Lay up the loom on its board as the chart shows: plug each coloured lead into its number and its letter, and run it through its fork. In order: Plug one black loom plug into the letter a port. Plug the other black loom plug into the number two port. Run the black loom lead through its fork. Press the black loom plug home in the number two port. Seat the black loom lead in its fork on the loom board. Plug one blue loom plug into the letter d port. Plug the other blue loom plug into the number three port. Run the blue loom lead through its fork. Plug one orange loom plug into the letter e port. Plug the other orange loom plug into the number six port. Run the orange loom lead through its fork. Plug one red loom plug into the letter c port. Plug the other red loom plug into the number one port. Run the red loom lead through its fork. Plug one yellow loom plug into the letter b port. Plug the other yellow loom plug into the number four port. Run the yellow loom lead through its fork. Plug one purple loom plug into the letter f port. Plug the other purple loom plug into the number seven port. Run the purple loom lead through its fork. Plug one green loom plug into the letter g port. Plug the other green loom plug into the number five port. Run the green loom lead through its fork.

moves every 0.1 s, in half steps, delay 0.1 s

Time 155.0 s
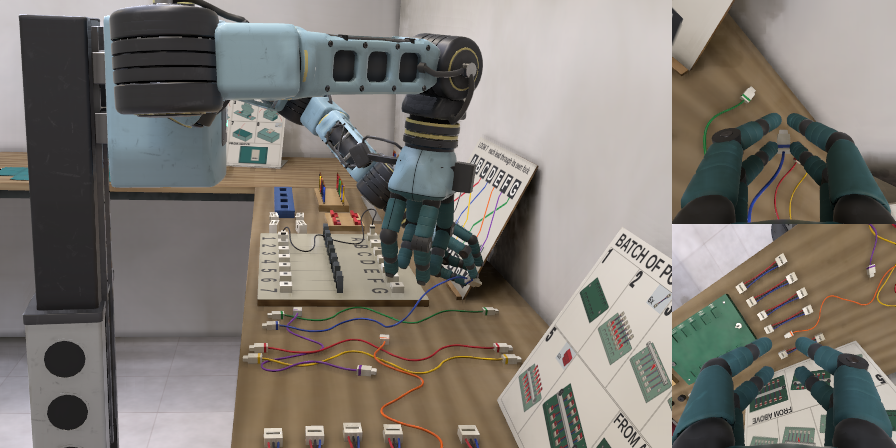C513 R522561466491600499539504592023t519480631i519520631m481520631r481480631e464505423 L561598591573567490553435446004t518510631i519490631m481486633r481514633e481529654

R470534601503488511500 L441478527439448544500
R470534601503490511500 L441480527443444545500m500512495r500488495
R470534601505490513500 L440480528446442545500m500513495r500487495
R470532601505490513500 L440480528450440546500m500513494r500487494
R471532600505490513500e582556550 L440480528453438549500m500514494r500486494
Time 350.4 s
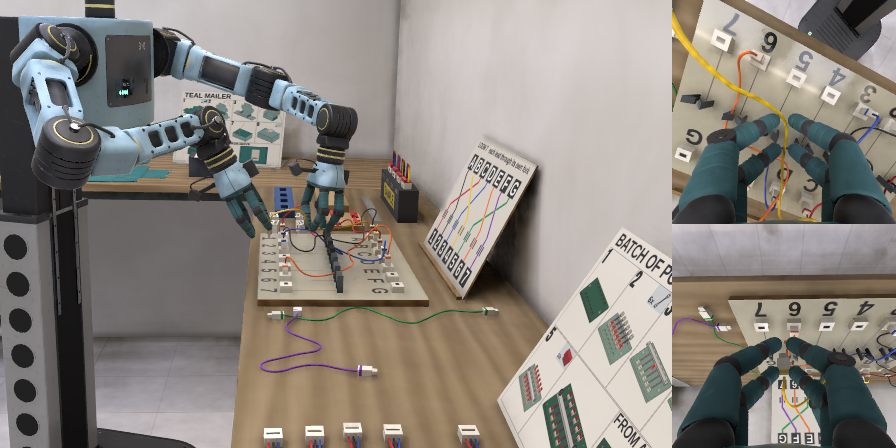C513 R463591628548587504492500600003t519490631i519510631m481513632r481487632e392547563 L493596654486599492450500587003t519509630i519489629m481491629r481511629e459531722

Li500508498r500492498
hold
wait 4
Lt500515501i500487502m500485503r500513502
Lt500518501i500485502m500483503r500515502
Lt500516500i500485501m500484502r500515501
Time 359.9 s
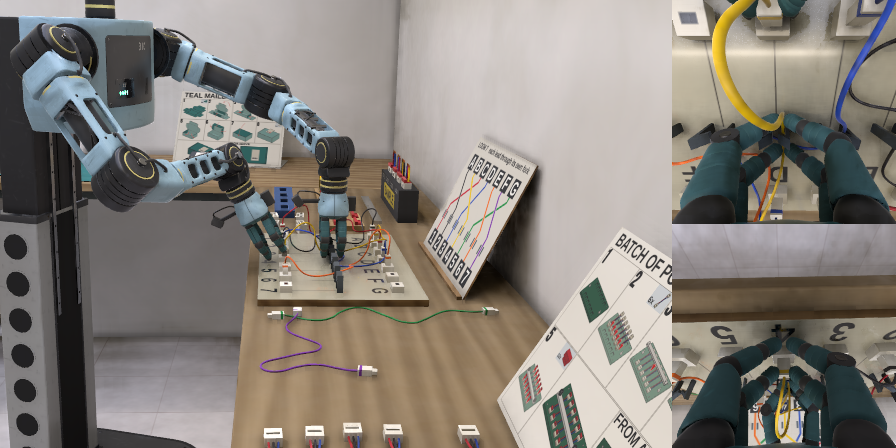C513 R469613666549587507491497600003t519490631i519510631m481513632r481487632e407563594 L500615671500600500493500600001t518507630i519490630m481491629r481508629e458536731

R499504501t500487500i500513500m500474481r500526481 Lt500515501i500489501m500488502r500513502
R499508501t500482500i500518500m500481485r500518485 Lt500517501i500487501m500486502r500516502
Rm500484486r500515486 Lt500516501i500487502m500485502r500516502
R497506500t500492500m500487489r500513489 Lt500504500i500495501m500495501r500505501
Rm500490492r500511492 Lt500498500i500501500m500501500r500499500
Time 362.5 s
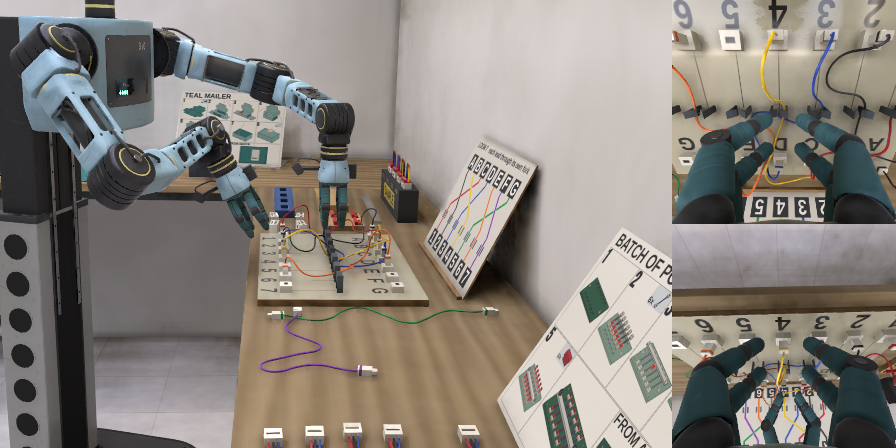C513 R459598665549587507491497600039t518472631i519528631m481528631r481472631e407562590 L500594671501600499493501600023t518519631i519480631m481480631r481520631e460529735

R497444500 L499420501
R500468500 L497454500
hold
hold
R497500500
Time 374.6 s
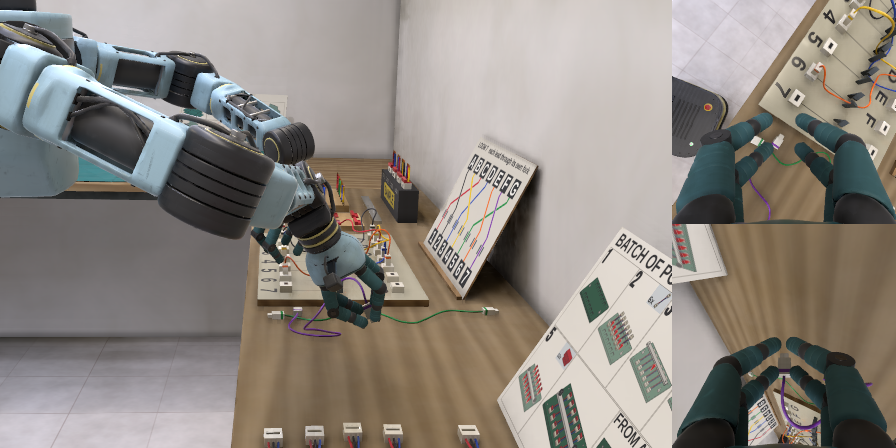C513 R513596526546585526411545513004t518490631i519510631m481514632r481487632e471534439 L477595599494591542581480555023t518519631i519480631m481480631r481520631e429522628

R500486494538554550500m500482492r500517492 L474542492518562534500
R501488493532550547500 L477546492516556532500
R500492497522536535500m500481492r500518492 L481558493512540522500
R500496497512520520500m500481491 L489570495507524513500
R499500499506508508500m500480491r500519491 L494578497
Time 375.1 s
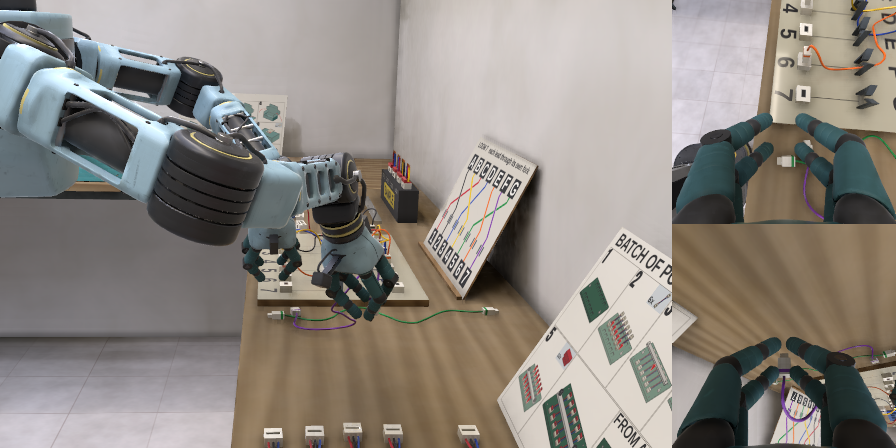C513 R513593525527589536416504554004t518490631i519510631m481514632r481487632e469534436 L472604598495583555599498512023t518519631i519480631m481480631r481520631e433525622

Rm500479491 L497574497
Rm500479490r500520491 L497552494
Rm500478490 L498528493
R497500500r500521490 L498512482
Rm500477489 L501504470
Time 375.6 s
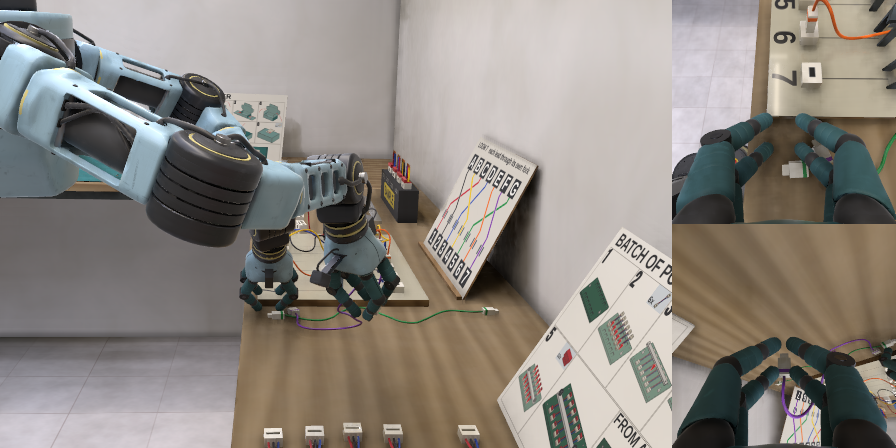C513 R514593525525590537418499557004t518490631i519510631m481513632r481487632e469534436 L472618597495582557600500508023t518519631i519480631m481480631r481520631e434532617

Rr500522490 L502502458
Rm500476488r500522489 L503502453
Rr500523489 L500502459
Rm500475488 L501498470500500500500
Rm500474487r500524488 L502484483503500500500
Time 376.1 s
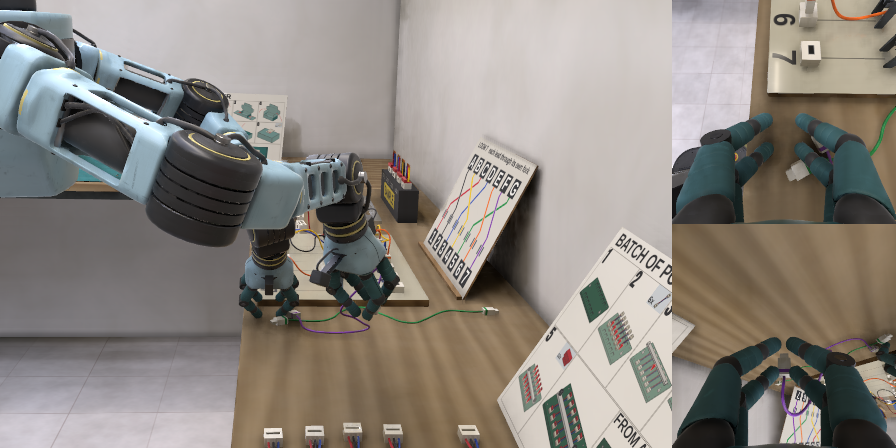C513 R513593525525590537418500557004t518490631i519510631m481513632r481487632e469534436 L472618589496582557600500508023t518519631i519480631m481481631r481520631e437534612

L507468490507500501500e512482487
Rm500474487r500525488 L525454482511504500500e522476471
Rm500473486r500525487 L545452471514510500500
Rr500526487 L560460460516512501500
Rm500472486 L560472458513512501500
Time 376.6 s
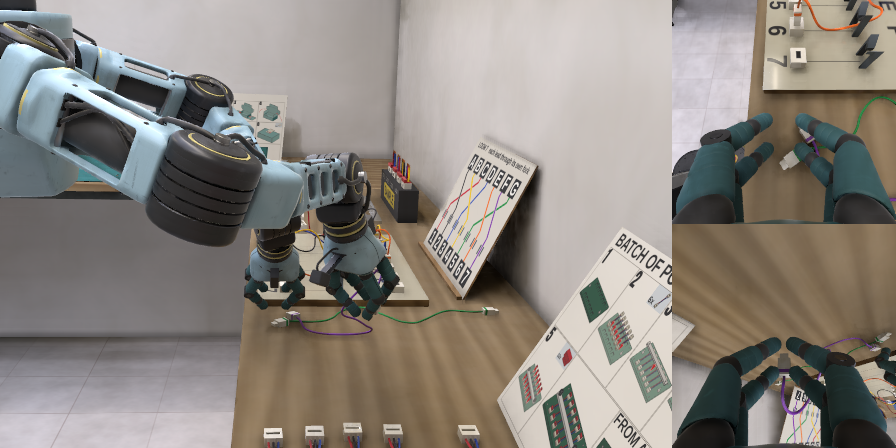C513 R513593525525590537418500557004t518490631i519510631m481513632r481487632e469534436 L477611585497579561600500506023t518519631i519480631m481481631r481520631e440531606

Rm500472485r500527486 L540484469508510500500
Rm500471485 L518494484
hold
Rm500470484r500528485
hold
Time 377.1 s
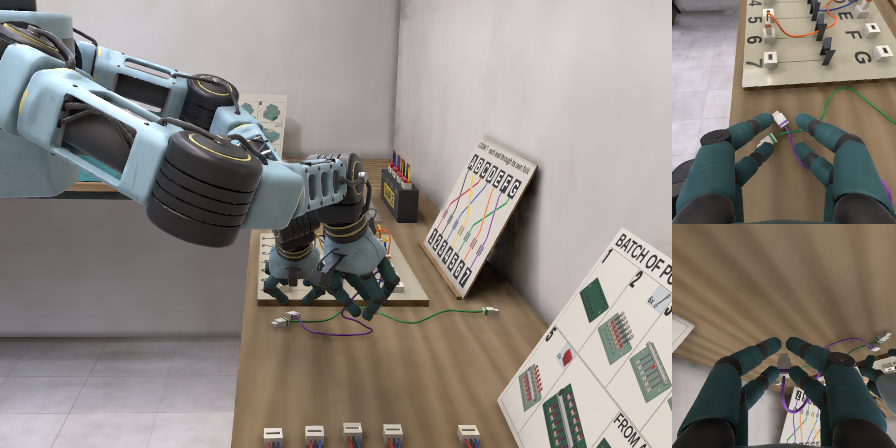C513 R513593525525590537418500557004t518490631i519510631m481513632r481487632e469534436 L485607579500575566600500500023t518519631i519480631m481481631r481520631e444531597

R497500500m500470483r500529484 L499498501
R490492504m500469483 L495486514497498500500
R480480512500502500500r500530484 L489470531494498500500
R467460523m500469482r500530483 L483446558492498500500
R453444532500504500500m500468482r500531483e513478510 L476426580489496500500
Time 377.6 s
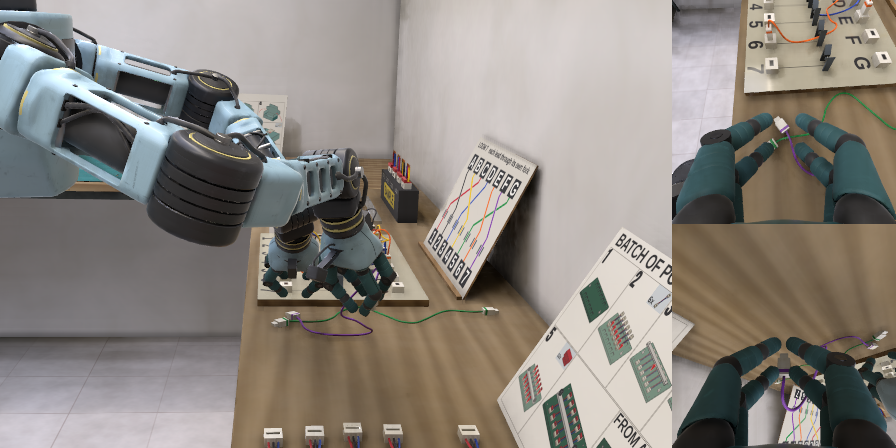C513 R512591526525590537418499557004t518490631i519510631m481513632r481487632e469534436 L484604582500577564600500500023t518519631i519480631m481481631r481520631e443529600

R444432538e516476515 L474416591486496500500
R436424541500504500500m500467481r500532482 L474418588486494500500
R429414546499504501500 L478432570489496500500
R422406550499504501500m500467480r500532481 L483448553493496502500
R418398554500504500500m500466480r500533481 L488462538496498502500
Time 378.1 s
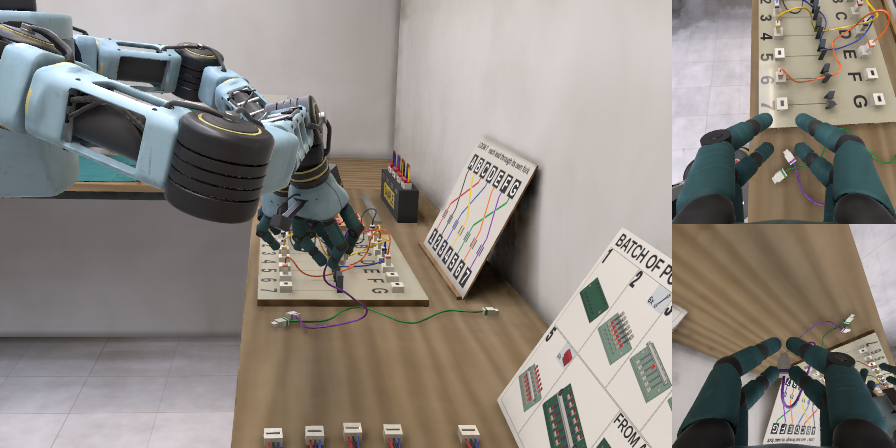C513 R499575535526590536420500560004t518490631i519510631m481513632r481487632e472530439 L479587599499583556600499502023t518519631i519480631m481481631r481520631e434517622

R416396556500504500500 L489470531496498502500
R415396557500506500500m500466479r500534480 L489474529
R416400553m500465479 L491476527497498500500
R430416544499504501500r500534479 L492480523497498500500
R447438532m500465478r500535479 L495486514
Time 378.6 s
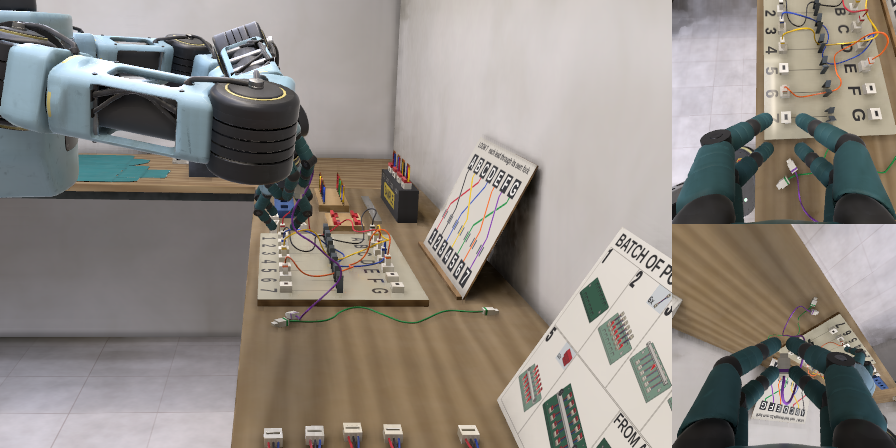C513 R481552546528590535422500563004t518490631i519510631m481513632r481487632e478523453 L477580606498584554600500504023t518519631i519480631m481481631r481520631e428513629

R469466518m500464478 L496492507
R485486507m500464477r500536478
hold
Rr500536477
Rm500463476r500537477
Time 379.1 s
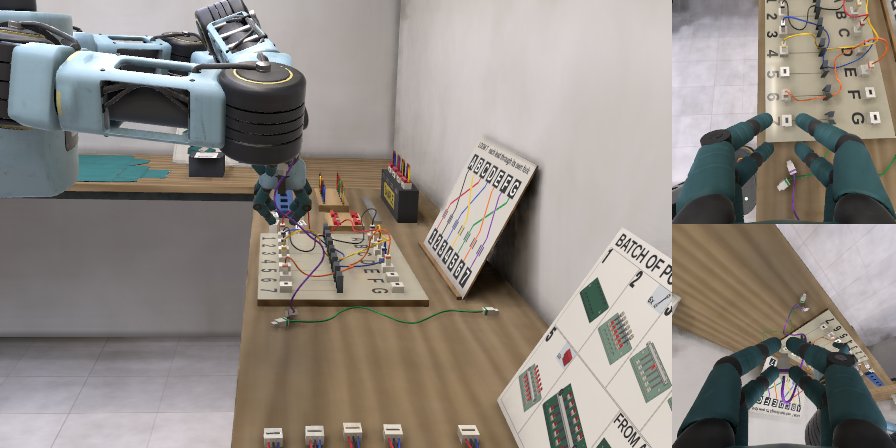C513 R476546550528590534423500563004t518490631i519510631m481513632r481487632e480518461 L477579608498585553600500504023t518519631i519480631m481481631r481520631e426512631

hold
B500498500
Rr500537476 B501491502
B503479505
Rm500463475 B505465508
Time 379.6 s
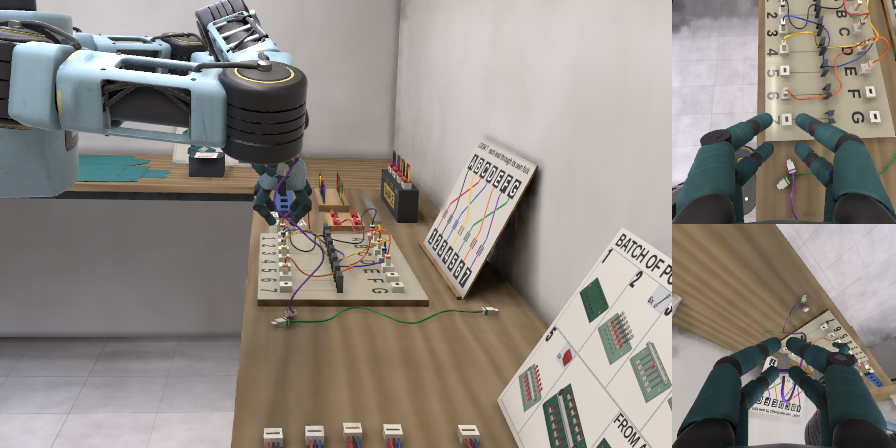C513 R477546549528590534422500563004t518490631i519510631m481513632r481487632e480518459 L477579606498585553600500505023t518519631i519480631m481481631r481520631e426512629

B507454511
R501502490503500500500 B509447512
B509443513
B509442513
R497500500r500537475 B508445513
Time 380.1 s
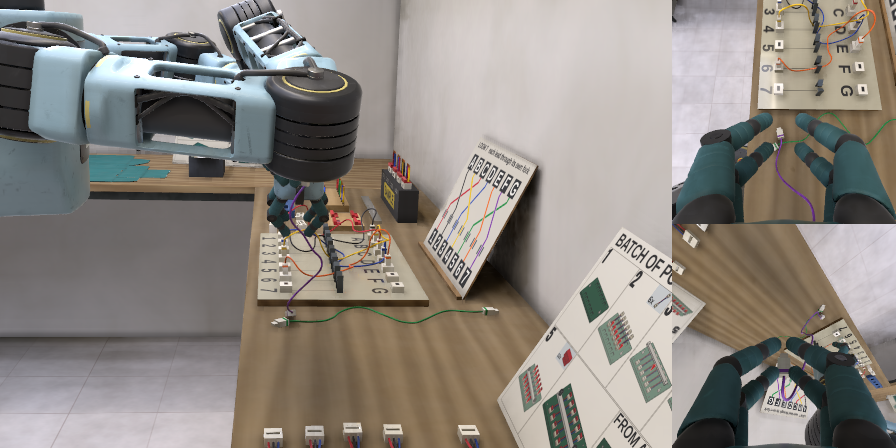C513 R487546527526590536420500560004t518490631i519510631m481513632r481487632e493519440 L485579585495585553600500509023t518519631i519480631m481481631r481520631e433512608

B507451511
B506461509
B504473507
B502486504
hold
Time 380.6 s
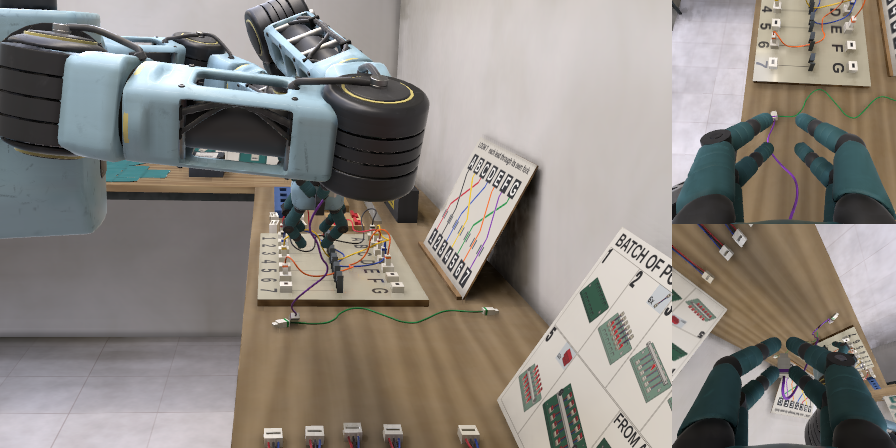C513 R497546510525590537418499557004t518490631i519510631m481513632r481487632e507519423 L492579568493584553599500512023t518519631i519480631m481481631r481520631e439512588

hold
hold
hold
hold
hold
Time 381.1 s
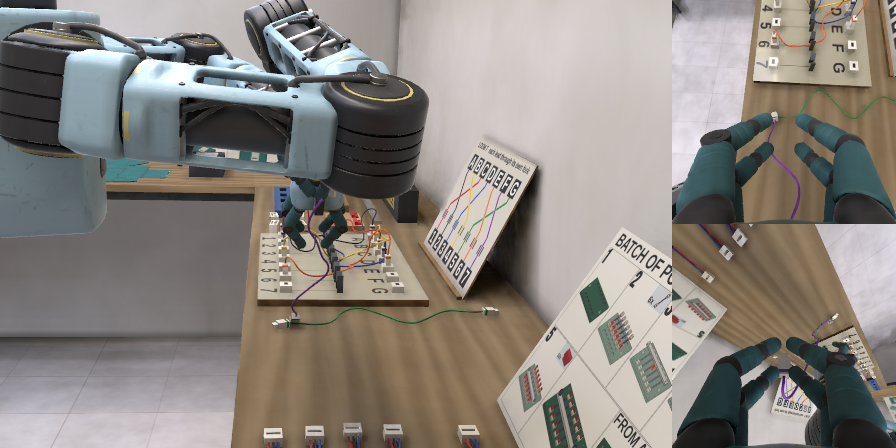C513 R496546511525590537418500557004t518490631i519510631m481513632r481487632e507519422 L492579569494585553599500512023t518519631i519480631m481481631r481520631e440512588

hold
R500500489
R505498474
R513496452
R517496436
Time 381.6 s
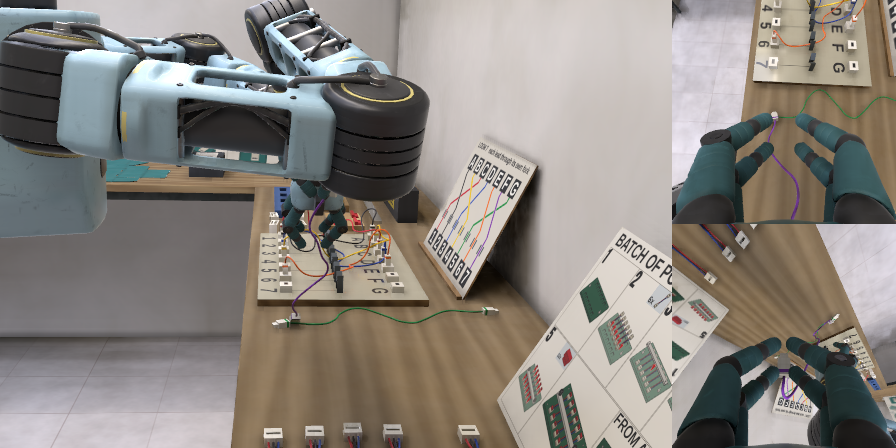C513 R497545509525590537418500557004t518490631i519510631m481513632r481487632e507519420 L492579569494585553599500512023t518519631i519480631m481481631r481520631e440512588

R518506429 L498506493
R517526427 L497512486500498500500
R514558436 L497524475500496500500
R510586443 L495532465500494500500
R507606449 L495540456500494500500
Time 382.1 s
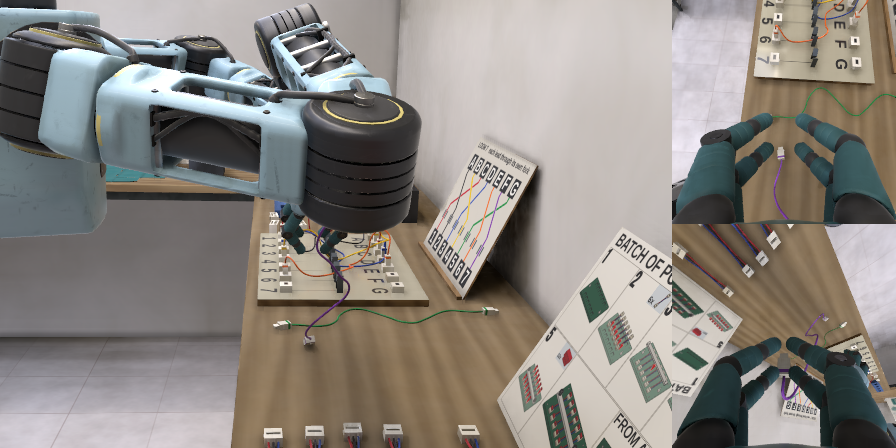C513 R501551494525589537418499557004t518490631i519510631m481513632r481487632e504521404 L492581566493585553599500514023t518519631i519480631m481481631r481520631e441513587

R506616450 L492542454500494500500
R504618449 L493544452499492499500
R503618450 L493544452499492499500
R505618452 L493544452500494500500
R505612455 L495548456503494500500
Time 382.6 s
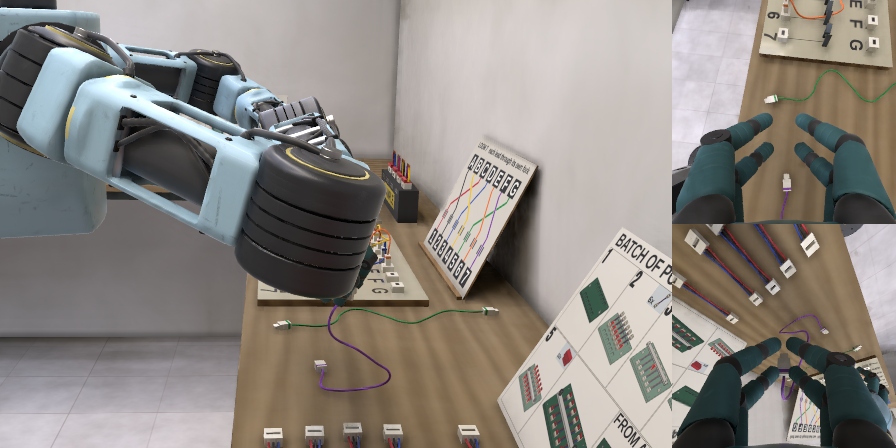C513 R503576483525590537418499557004t518490631i519510631m481513632r481487632e495530388 L491591556490585552598500519023t518519631i519480631m481481631r481520631e447519581

R503590462 L495560462511496503500
R501564473 L497572472518496504500
R500536483 L498570482521498504500
R498518493 L498558490520500502500
L498536496513500501500
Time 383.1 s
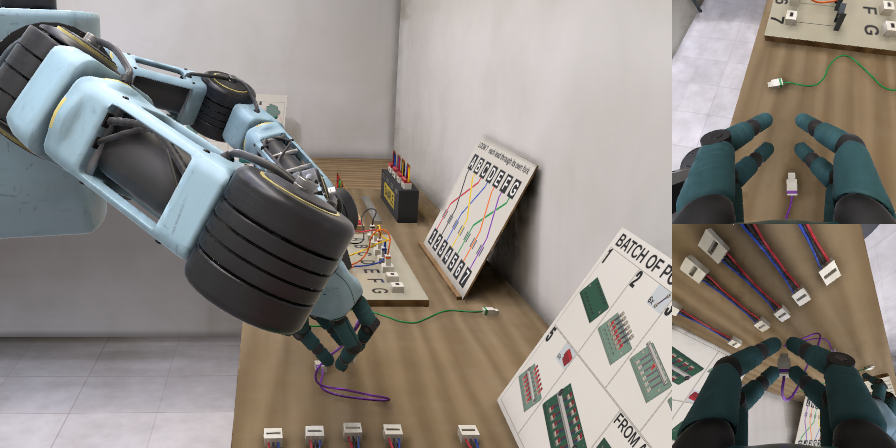C513 R504592477525590537418499557004t518490631i519510631m481513632r481487632e489534381 L490604549485578561597500523023t518519631i519480631m481481631r481520631e453528570

hold
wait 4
R499500501
hold
hold
hold
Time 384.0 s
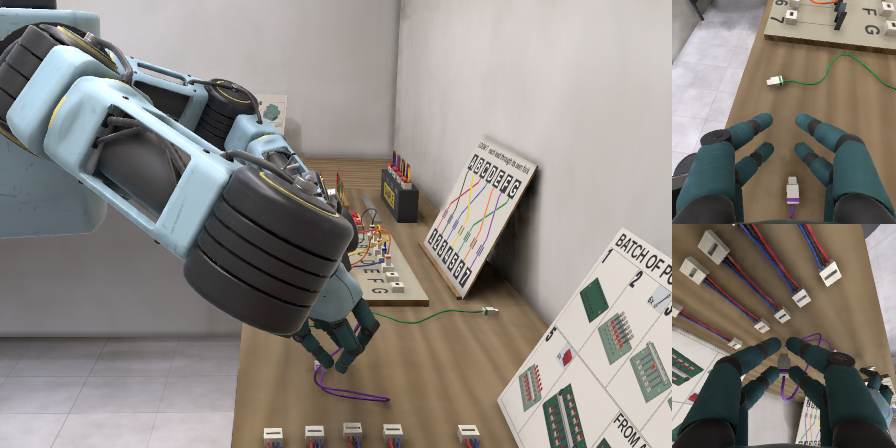C513 R504592477525590537418499557004t518490631i519510631m481513632r481487632e489534381 L490607549485576564597500523023t518519631i519480631m481481631r481520631e455531566

R512496490 L502498483500504500500
R531494477 L505496463500510500500
R557488455 L513492432500516500500
R575484442 L518490406500522500500e531500433
R572484445 L521494388500526500500
R556488456 L521504385501528499500
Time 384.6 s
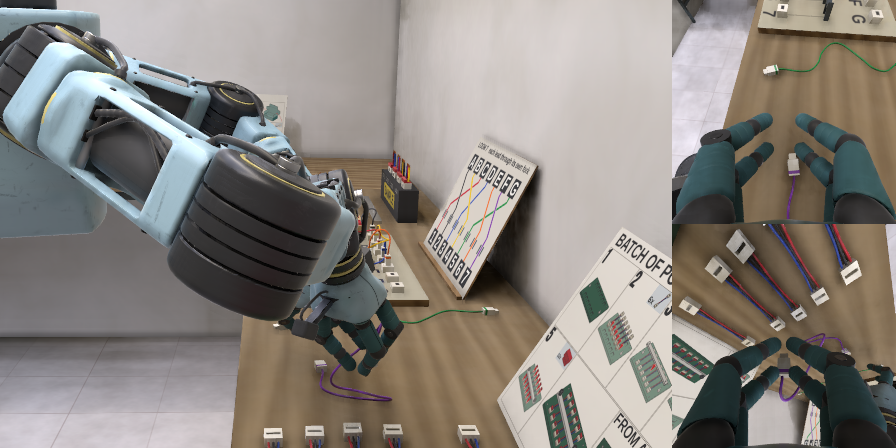C513 R512590471525590537417499556004t518490631i519510631m481513632r481487632e486529376 L493606539490575565599500514023t518519631i519480631m481481631r481520631e458531559

R532492475 L518510403501524499500
L512512429500518500500
L508510460
L502506483
L498504496499502499500
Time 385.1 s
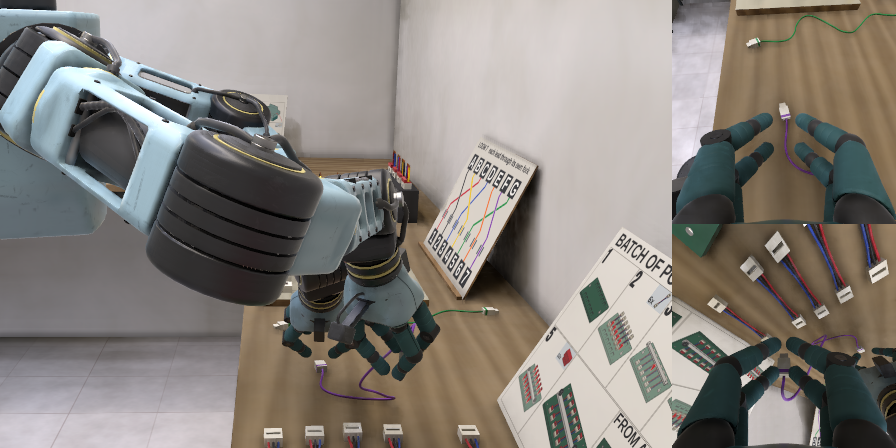C513 R520588465525590537417499557004t518490631i519510631m481513632r481487632e484526373 L497607520500575566600501499023t518519631i519480631m481481631r481520631e462533543

hold
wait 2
R497502500
hold
R496504502
hold
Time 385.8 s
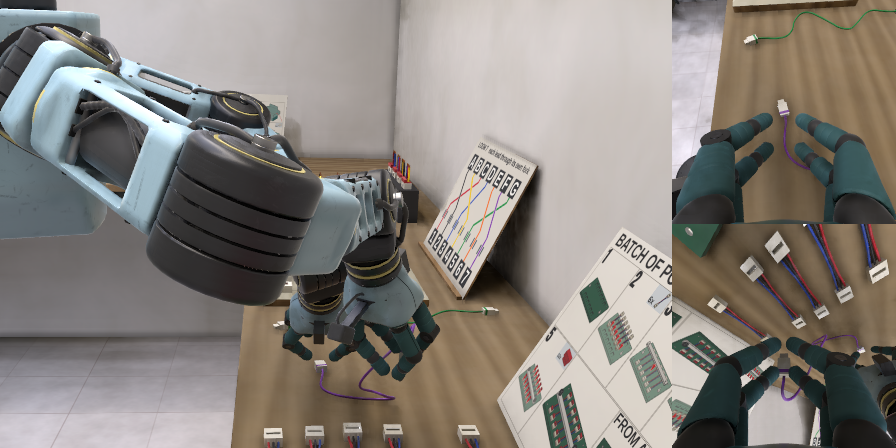C513 R520589465525590537418499557004t518490631i519510631m481513632r481487632e484526373 L497607519501575566600500498023t518519631i519480631m481481631r481520631e462534543

R497502500
hold
hold
L497504509506502500500
L499510518513504498500
L499518533525508497500
